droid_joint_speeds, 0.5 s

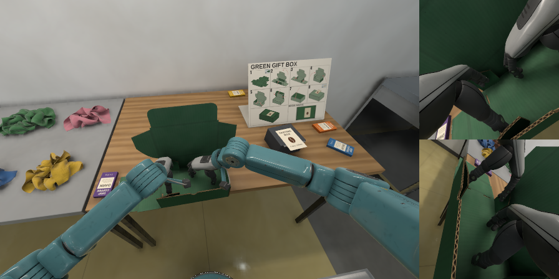R joints 51 28 -68 95 48 -53 2, 471 -32 797, 1 1 -100, 54 84 1, 69, tips 15 3 124, 21 88 126, 4 88 125. L joints 33 20 -50 113 3 -90 55, 463 86 831, 0 -1 -100, -100 -2 0, 96, tips 15 10 124, 21 -105 125, 4 -105 125. Torso joints 304. Base. Head -8 47. Camera 147 -12 1359, 68 -10 -73, -15 -99 0

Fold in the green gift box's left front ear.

[0.00, 0.00, 0.00, 0.01, 0.00, 0.00, 0.00, 0.30, 0.000, 0.002, 0.001, 0.000, -0.001, -0.002, 0.000, 0.000, 0.000, -0.05, 0.15, 0.23, 0.39, 0.22, -0.10, 0.06, 0.00, 0.002, 0.004, -0.002, -0.002, 0.005, 0.003, 0.000, 0.000, 0.000, -0.001, 0.000, 0.000, 0.000, 0.00, 0.00]
